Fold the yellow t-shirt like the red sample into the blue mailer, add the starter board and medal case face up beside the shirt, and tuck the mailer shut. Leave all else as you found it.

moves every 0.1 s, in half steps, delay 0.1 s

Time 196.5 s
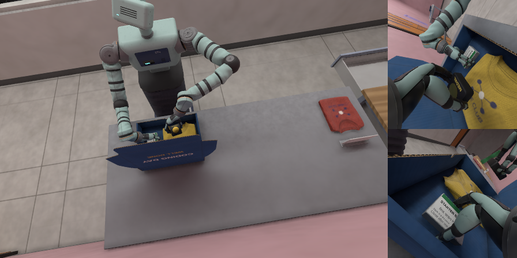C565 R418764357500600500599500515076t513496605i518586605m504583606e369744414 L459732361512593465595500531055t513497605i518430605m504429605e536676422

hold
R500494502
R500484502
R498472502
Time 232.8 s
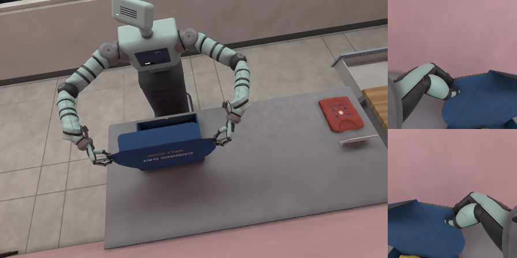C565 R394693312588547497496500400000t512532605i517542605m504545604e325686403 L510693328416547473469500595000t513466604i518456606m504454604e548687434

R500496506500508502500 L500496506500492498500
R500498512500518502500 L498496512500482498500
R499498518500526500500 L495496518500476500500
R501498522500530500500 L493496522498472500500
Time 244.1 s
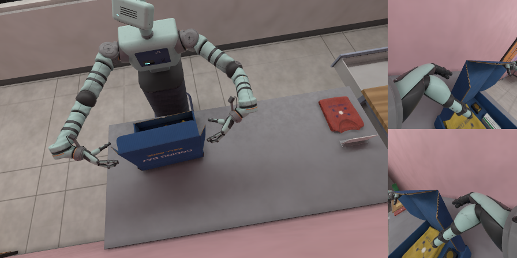C565 R396691317579542544548502412080t513490603i518589604m504589605e351688390 L504691340410542510510499600081t513511603i518411604m503411605e543696429

R534496511500492500500 L466496495500508500500
R526496511500494500500 L474496497500506500500
R518498511500496500500 L480496499500504500500
hold
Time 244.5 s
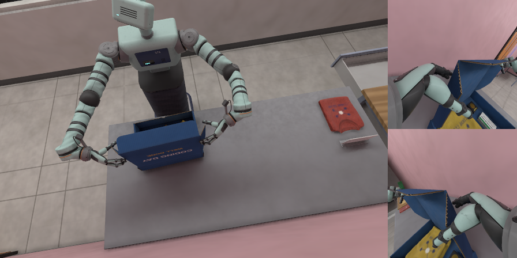C565 R403691318577541549553502415080t513489603i518589604m504589605e357686389 L497691338410542515516498599081t513511603i518411604m503411605e539695425

L496498504
hold
hold
hold
Li501500500
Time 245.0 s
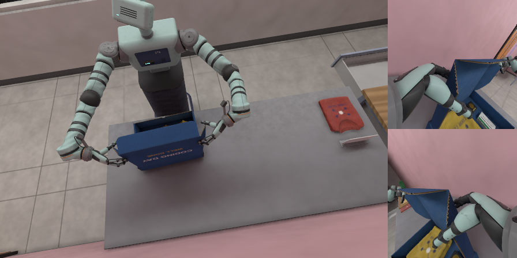C565 R404691319576542550554502416080t513489603i518589604m504589605e357686389 L496691338411542516516498599081t513511603i518411604m503411605e538695425

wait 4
Rt500501500
hold
hold
Li499500500
Rt500502501
hold
Rt500502500
Li500501500
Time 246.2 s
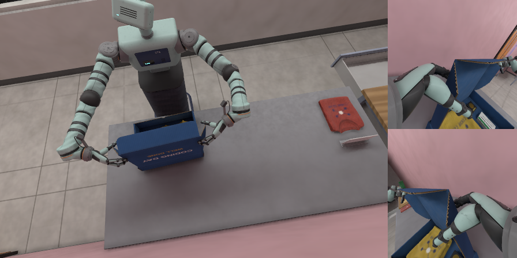C565 R404691319576542550554502416080t513490604i518589604m504589605e357686389 L496691338411542516516498599081t513511603i517410604m503411605e538695425

Rt500499500
hold
Rt500498500
hold
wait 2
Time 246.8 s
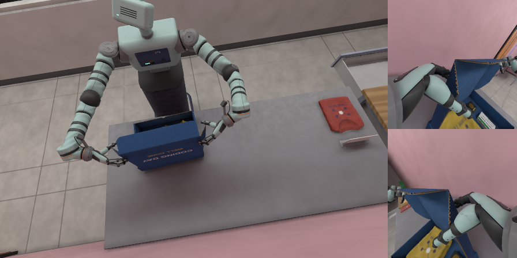C565 R404691319576542549554502416080t513489603i518589604m504589605e357686389 L496691338411542516516498599081t513511603i517411604m503411605e539695425

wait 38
R499498516496500500500 L496496510496502500500
R497498528492498498500 L491498520490504498500
R493500532488494498500 L491500526488506498500
R491502530486490498500 L495500528488510498500
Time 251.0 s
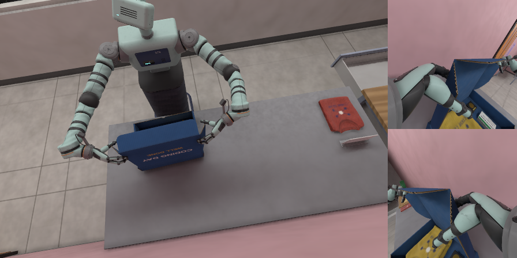C565 R404692322576543549555498416080t513489603i518589604m504589605e352692390 L495692340411544515518502598081t513511603i517411604m503411605e540697426

R491504530484486497500 L499504528484516497500
R489506530484482497500 L501506530482518495500
R487508530482478499500 L499508532482518493500
R489508532482478499500e512508496 L499508532484520493500
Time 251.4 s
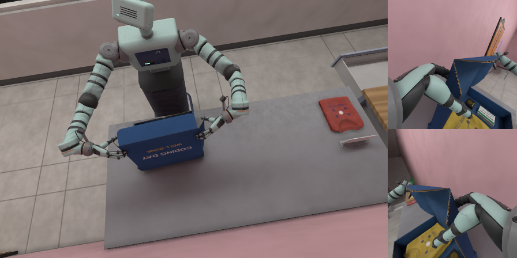C565 R401693327571548551564488424080t513489603i518589604m504589605e348697392 L495693346415548520529513595081t513511603i517410604m503411605e541700428

R489506532482478499500e516510497 L499508532484522493500
R489508530482478501500e516506497 L499508530484520491500e488520494
R491510528482478503500 L499510530482520491500i501501501
R491510528480480503500 L499510530482520491500
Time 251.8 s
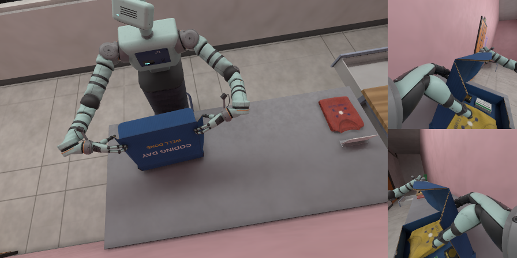C565 R399696333562556555575478438080t513489603i518590604m504589605e349699392 L495696352421556525544523587081t513511603i518410603m503411605e541703429

R491510528480480503500 L499510528484518489500i500503500
R491510528482480503500 L497510528484518489500
R491510526484482503500 L497510526486516490500i500503500
R493508522486486506500 L499508522488514492500i500504501
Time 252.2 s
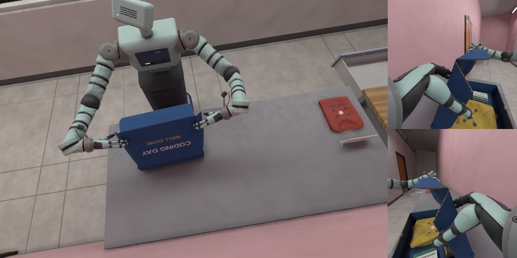C565 R396699338553566554584472453080t513489603i518590604m504589605e348701393 L495699358429565528557529577081t513511603i518411603m503411605e542706430

R495506518488488504500i500498501 L499506518490512494500i500507503
R495504516490492502500 L497506516492508494500i499509503
R498502510494496502500 L498502510496504496500i499509503
Li499506501
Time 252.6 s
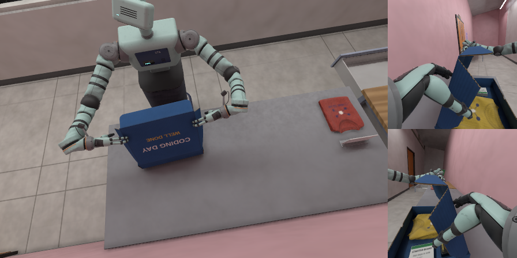C565 R395701341547571552587470462080t513489603i518590604m504589605e347703394 L495702361435570528564531571081t513511603i518416605m503411605e542707431

R500498504
Ri499498501
Li500504501
Li500503501
Ri500498501
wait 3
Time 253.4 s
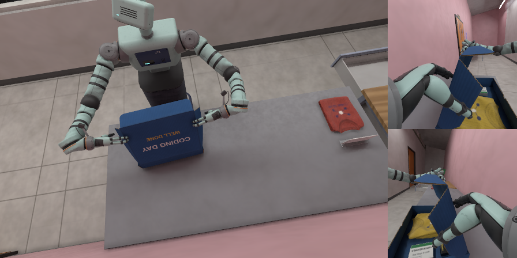C565 R395701341547572552588470462080t513489603i518589604m504589605e347703394 L495702361435571528564531570081t513511603i517419606m503411605e542706431

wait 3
Li501502500
hold
hold
Ri500499500 Li500503501
hold
hold
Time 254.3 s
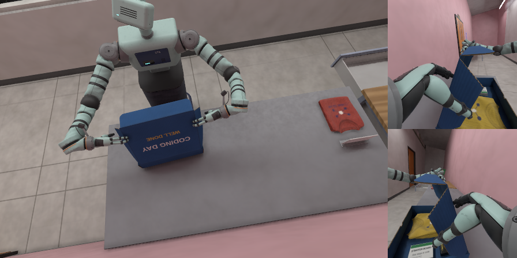C565 R395701341547572552588470462080t513489603i518589604m504589605e347703394 L495702361435571528564531570081t513511603i518419606m503411605e542706431

Li500501500
hold
Li499500500
hold
Ri501499501
Li500501500
hold
Ri500498500 Li500500499
hold
Li500501500
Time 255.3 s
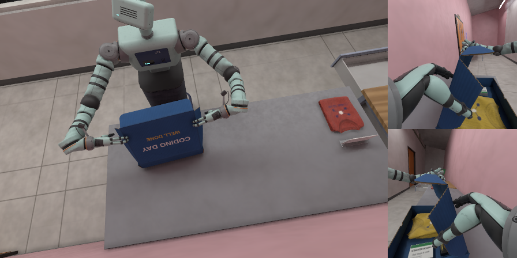C565 R395701341547572552588470462080t513489603i518589604m504589605e347703394 L495702361435571528564531570081t513511603i517419606m503411605e542706431

Li500503501
Ri500497501
Ri500496501 Li500504501
Ri500494502
Ri500493502
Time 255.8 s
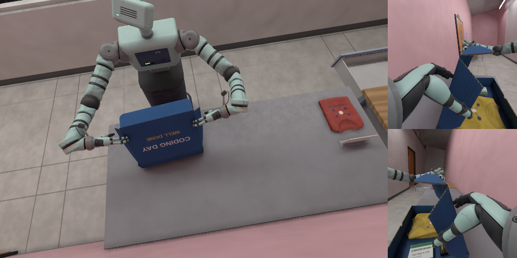C565 R395701341547572552588470462080t513489603i518589604m504589605e347703394 L495702361435571528564531570081t513511603i517419606m503411605e542706431

Ri500492502
Ri500492502 Li501502501
Ri500492502
Ri500492502 Li501501500
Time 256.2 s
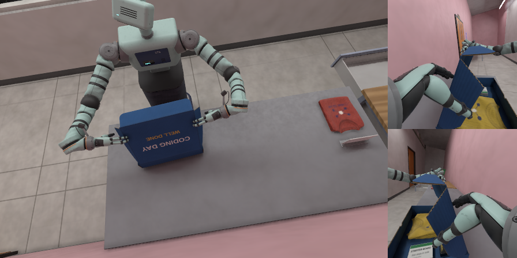C565 R395701341547572552588470462080t513489603i518584605m504589605e347703394 L495702361435571528564531570081t513511603i517421606m503411605e542706431

Li500499499
Li500498499
Li500495499
Ri499496500 Li500492499
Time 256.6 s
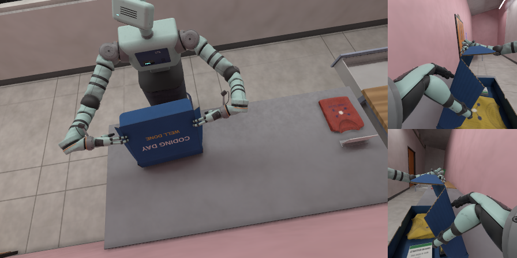C565 R395701341547572552588470462080t513489603i518581606m504589605e347703394 L495702361435571528564531570081t513511603i518420606m503411605e542706431

Li500492498
Ri499497500
Ri499495501
hold
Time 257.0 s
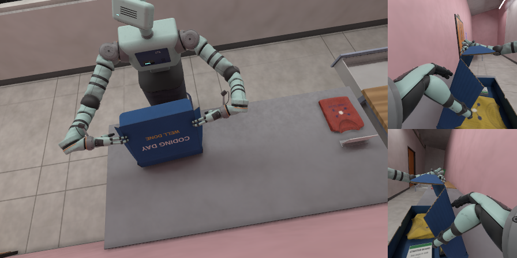C565 R395701341547572552588470462080t513489603i517580606m504589605e347703394 L495702361435571528564531570081t513511603i518412604m503411605e542706431

hold
Ri500496501
hold
Ri501497501
Ri501498500
hold
Ri500499500
Ri500498500
Ri500499500
Ri500498501
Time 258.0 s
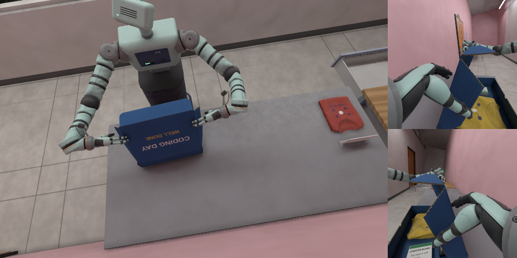C565 R395701341547572552588470462080t513489603i518581606m504589605e347703394 L495702361435571528564531570081t513511603i518411604m503411605e542706431

Ri500496501
Ri500497501
Ri500498500
Ri500499500
Ri500500499
hold
Ri500498500
Ri500497501
Ri500496502
Ri500495502
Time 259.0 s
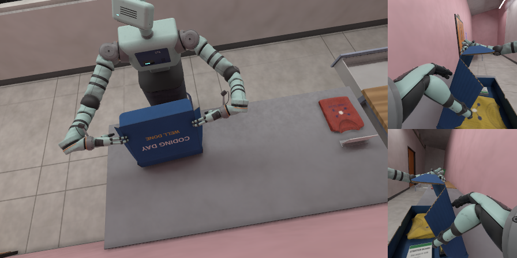C565 R395701341547572552588470462080t513489603i517582606m504589605e347703394 L495702361435571528564531570081t513511603i518411604m503411605e542706431

Ri500497501
Ri500498500
Ri500500499
hold
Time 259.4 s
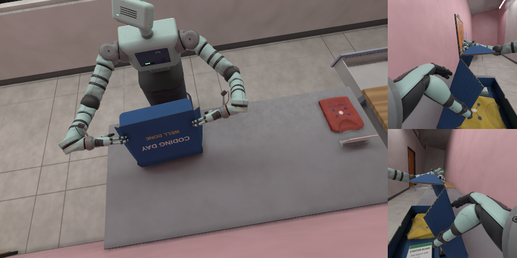C565 R395701341547572552588470462080t513489603i517580607m504589605e347703394 L495702361435571528564531570081t513511603i518411604m503411605e542706431

Ri501501500
Ri501498501
hold
Ri500498500
Ri500499500
hold
Ri500498500
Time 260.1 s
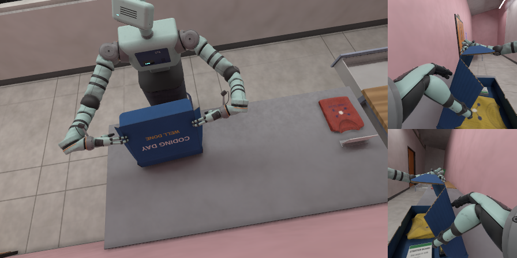C565 R395701341547572552588470462080t513489603i517582606m504589605e347703394 L495702361435571528564531570081t513511603i518411604m503411605e542706431

hold
hold
Ri500497501
Ri500496501
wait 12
Ri501496501
hold
hold
Ri500498500
hold
hold
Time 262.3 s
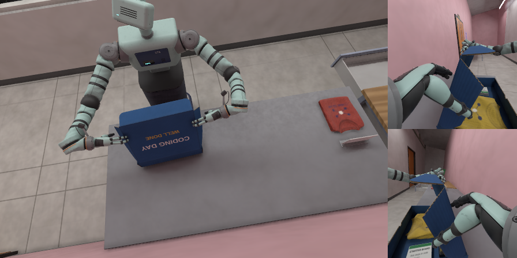C565 R395701341547572552588470462080t513489603i518580606m504589605e347703394 L495702361435571528564531570081t513511603i518411604m503411605e542706431

Ri499498501
Ri499497501
Ri499498501
Ri500499500
Ri500500499
Ri500501499
Ri500501499
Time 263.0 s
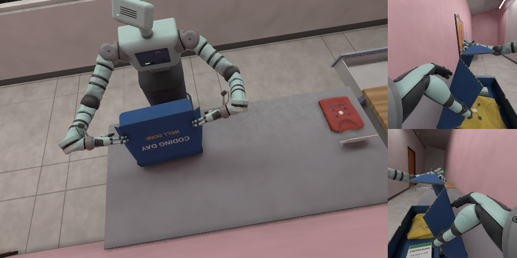C565 R395701341547572552588470462080t513489603i517580606m504589605e347703394 L495702361435571528564531570081t513511603i518411604m503411605e542706431

Ri500498501
hold
hold
Ri501499500
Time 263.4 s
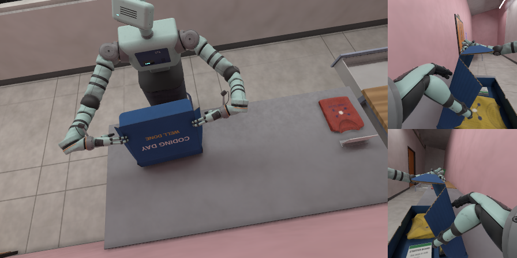C565 R395701341547572552588470462080t513489603i517582606m504589605e347703394 L495702361435571528564531570081t513511603i518411604m503411605e542706431

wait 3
Ri500499500
Rt500501500i500498501m500499500 Lt500496501i500503501m500501500
R502494502508498502500t500506501i500501500m500493500 L498496502506500502500t500489501i500511501m500507500
R504492500518498505500t500512501i500502500m500488500 L496492502518498503500t500484501i500516501m500512500
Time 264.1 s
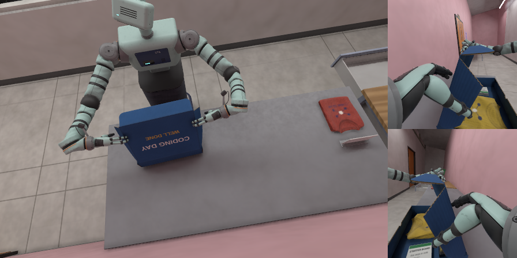C565 R395701341547571552588471462080t513490603i518581606m504589605e347703394 L495702361435570529564531570081t513509604i518412604m503411605e542706431

R506494500516498503500t500515501i500503499m500488500 L494492500518498503500m500512500
R506494500508498500500t499508500i500501499m500498500 L496494498t500495500i500499500m500511500
R506494500t500505501i500494500m499500500 L496496500t500498500m500505500
R506496502t500511500i500487500m500496500 L494496500t500497500i500504500m500499500
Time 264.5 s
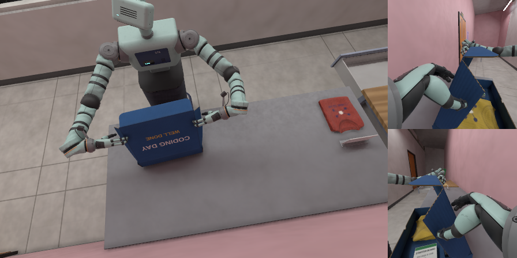C565 R396700340545567560589476461064t513503604i518583605m504579605e350698392 L494701360433566534563525574059t513495605i518422605m503425605e541705430

R506496502t500503500i500501500m500496500 L494496500t500491500i500510500m500499500
R504494500i500503500m500495500 L496494500t500491500i500511500
R504494500t500500499i500499500m500499500 L496494500t500502500i500502500m500502500
R506496502t500507500i500491500m500497500 L496496500m500503500
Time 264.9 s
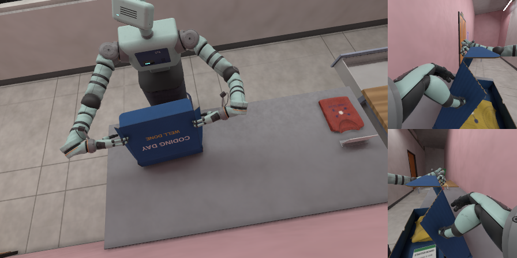C565 R398700340545567560589476461057t513508605i518581606m503574605e352697391 L493700360433566534563525574049t513488605i518428605m503425605e541704429

R506496502t500498500i500499500m500499500 L496496500
Ri500499500m500499500 L496496500
Ri500498500
R500496504
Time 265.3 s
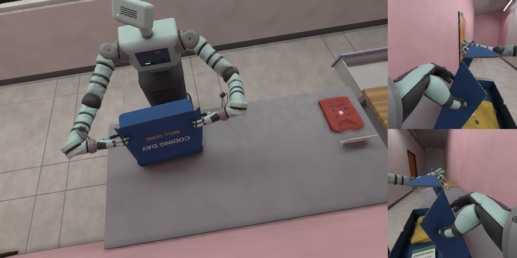C565 R399700339545567560589476461055t513507605i518577606m503573605e353696391 L493700359433566534563525574054t513494605i518427605m503427605e540704428

Rt500499500
Ri500497500
Ri500497499
Li500500501
hold
R498498508
Ri501498500 Li500501500
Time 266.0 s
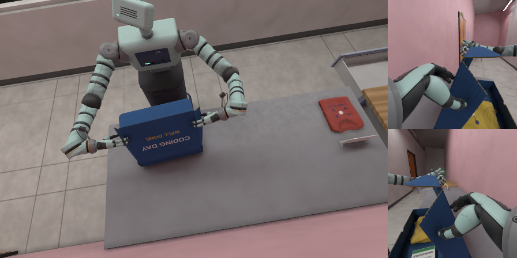C565 R399700339545567560589476461054t513506605i517573605m503573605e353696391 L492700359433566534563525574055t513494605i518427606m503427605e540704428

hold
hold
Ri500499501
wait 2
R502496506500504500500 L496496504500496502500
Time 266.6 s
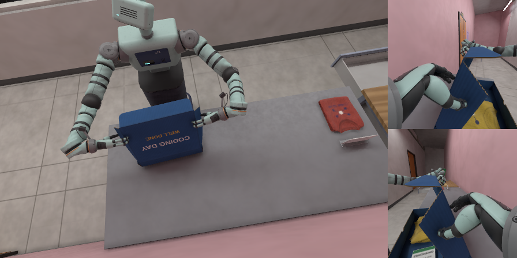C565 R399700339545567560589476461054t513506605i518573606m503573605e352697391 L492700359433566534563525573054t513494605i518427606m503427605e540704428

R504498508500506498500 L494498504500494502500
R506500508500508496500 L492498504498492502500
R508498508500512494500 L490498504498490504500
R510500510502514494500 L490500504500488506500
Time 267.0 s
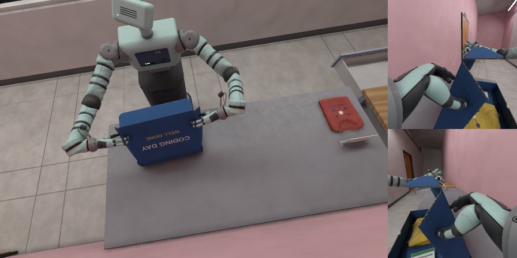C565 R400700340549566557586474456054t513505605i518572606m503573605e350700392 L491700359431565530559527576055t513494605i518427606m503427605e541706430

R512500510502516494500 L488500504500486506500
R512500510500516492500 L486500504498486506500t500499500
R512500510500516492500t501502500 L486500504498486508500
R512500510502516492500t501503500i500501500 L486500504498486508500t500498500
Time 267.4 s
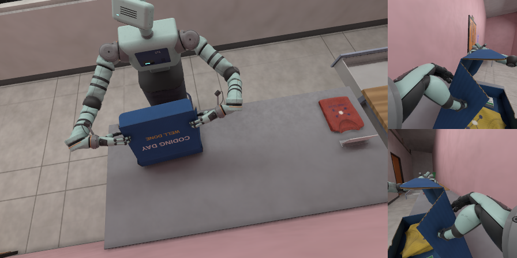C565 R402700341558563551579471446055t512504604i518572606m503573605e346708396 L488700359425562523549530582056t513496604i518428606m503427605e543709433

R512500510502516492500 L486502504498486506500t500497500
R512500508502514494500i500501499 L486500504500486506500
R512500508500512494500t501504500 L488500504500486506500
R510500508500512494500 L490500504498490506500t500497500
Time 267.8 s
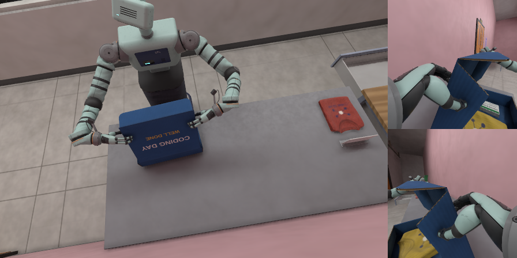C565 R405701342567559545571468437055t512505604i518572605m503573605e343715399 L485701359421559514539532586055t512495604i518428606m503427605e544713437

R508500506500510496500 L492498504498492504500
Ri500500501 L494498502
R502498504
hold
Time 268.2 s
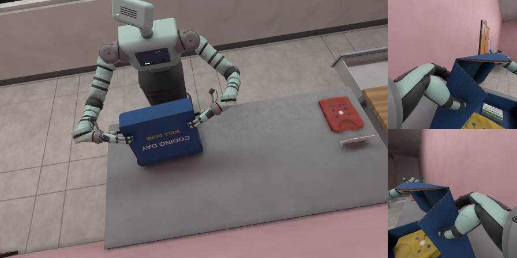C565 R406701343570558541567466434054t512506604i518573605m503573605e342719401 L484701359419558510534534588054t512494604i518428606m503427605e545715439

hold
R502502506498500498500t502503501 L496502506498500500500
R500504512496500498500 L496506512494500500500t501498501
R499508518492500498500 L495508516490500498500
R497512522486500498500t501502500 L495512520486500498500
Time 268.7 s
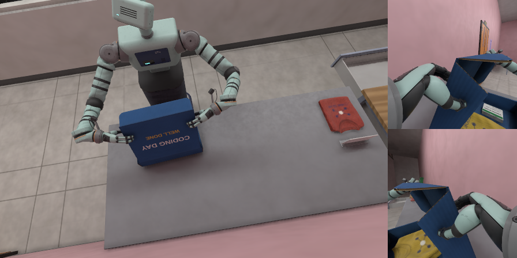C565 R406702344571558541567465434054t513506605i518573606m503573605e342720402 L484702360419558509534535587054t512494604i518428606m503427605e545716440

R497516526482500495500 L493516526484500497500t501498500
R497518530482500495500 L491518530482500495500
R495522530480500495500 L493520530480500495500
R495524530480498495500t500501500 L493522530478500497500
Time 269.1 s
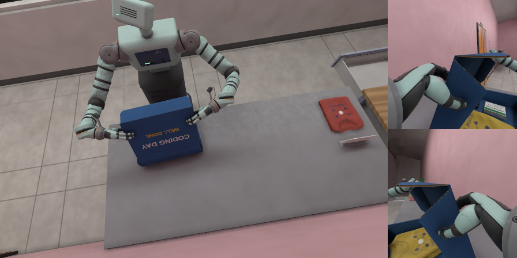C565 R405705349572560533565456438053t514507605i518573606m503573605e340727407 L483705364421561501535544583054t513494605i518428606m503427605e545722445

R497524530480498495500e509540528 L493524528478502497500
R497524528480500497500i500499499e511540528 L493524526480502495500
R497524524482500497500t499501500 L493524524482500495500
R497522520484498495500 L493522520484500497500t499498500
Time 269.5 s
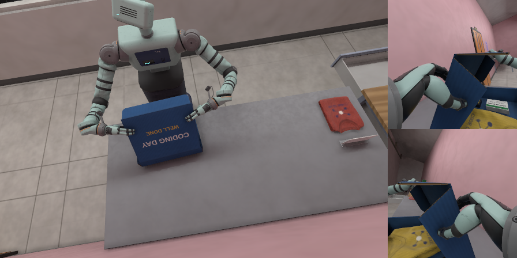C565 R404710354574563524564445446054t514506604i518573606m503573605e340735414 L482710370422563492537555575054t514494605i518428606m503427605e544729452

R497518518486498496500 L495518516486502498500
R498516514488500498500 L496514514488500498500i500500499
R500510508492500500500 L496508508492500498500
Rt499502500i499498501 L498504504t499498500
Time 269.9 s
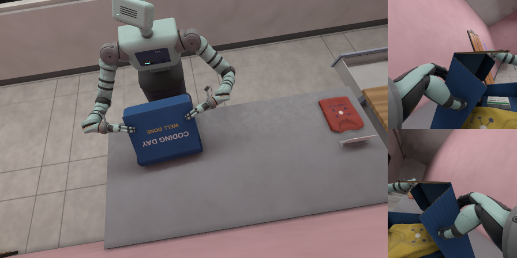C565 R403714358576563517562438452055t513506604i518574605m503573605e341741419 L481714373424563485538562569054t513494605i518427606m503427605e542735457

hold
Lt498498500
R502500502t498502500i500497500 Li500501501
R502504506 L498504506
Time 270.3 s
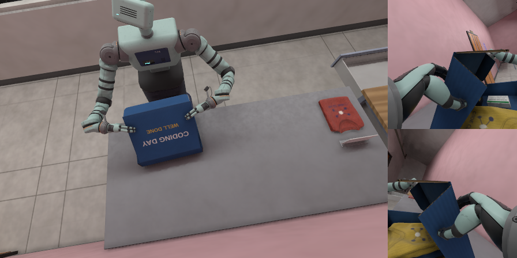C565 R403715358576563517562438453055t513506604i517574606m503573605e341741420 L481715374424563485538563568054t513494605i518427605m503427605e542735457

R500510512496498498500 L498510510498500500500
R499516516492500498500 L495514516492500500500
R497520518486500498500 L495518518486500498500
R497522520484500497500 L495522518482500495500t500498500
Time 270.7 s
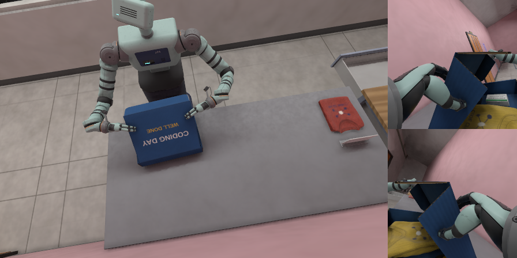C565 R403718360576563514562435455055t512505604i518573605m503573605e341743422 L481718376424563482539565565055t512494604i518427606m503427605e541737460

R497526520482498497500 L493526520482500495500
R499528520482498495500t500503501i500497500 L493528520482500497500
R499528518482500495500 L495528518482502497500t501497500
R497530516482500495500t501504501 L495528516482502495500i500501499
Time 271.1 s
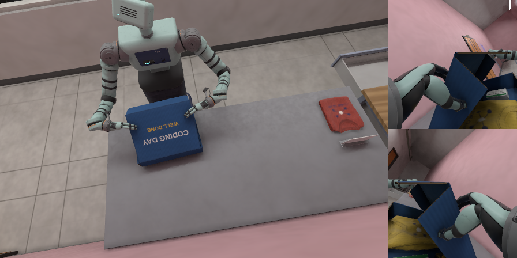C565 R402724364578562506560428465055t512505605i517572605m503573605e344749428 L480724380426562474541572556055t512495604i518427606m503427605e537744466

R497530516482500497500t501502500 L496528514482500495500
R500526514484500497500t501507500i500495500m500497500 L496526512482500497500t501497500
R500524512484498497500t500506500e523516519 L496522512484500497500i500501500
R500522510486498498500 L496520510488500498500
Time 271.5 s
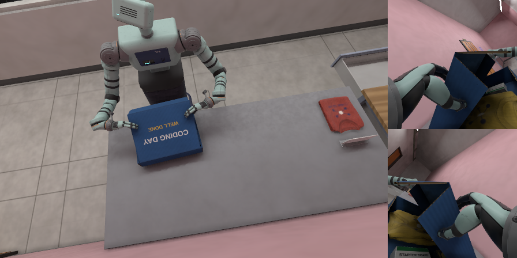C565 R401730366580560498558423474053t512506605i518572605m503572605e347754435 L479730382428560466543578546055t513494604i518427605m503427605e531750471

R500518508488500498500t500506500i500494500 L498518508490500498500
R502514506492500498500 L498512506492500498500
R502510504494498498500 L498508504494500500500
Rm500499500 L498504502496500500500t501497500
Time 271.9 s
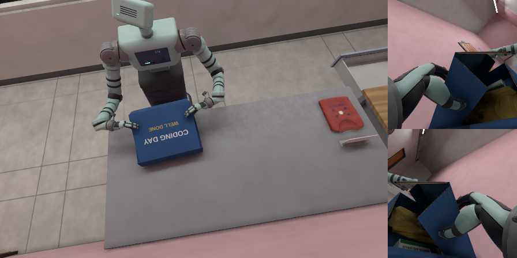C565 R401733368581558493556420480052t513506605i518571605m503570605e350756438 L479733383429559462544580541055t512494604i518427605m503427605e528753475

Rt499504500i500496500
Rt499503500i500497500m500501500
Rt499502500i500498500 Li500501501
R500500502t499501500 Lt501497501
R494500500 L504496502
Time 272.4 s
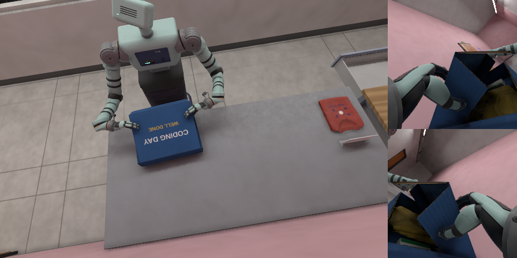C565 R401734368581558493556419481053t512505605i518571605m503571605e351756438 L479734384429559461544580540054t513494604i518427605m503427605e527753475

R490498500 L510496502
R488498500502500502500t499504500i500496500 L512498504502500500500
R486498498t500506500i500495500m500499500 L512498504t500495500m500502500
R486498498 L512496504t499494500i500503500
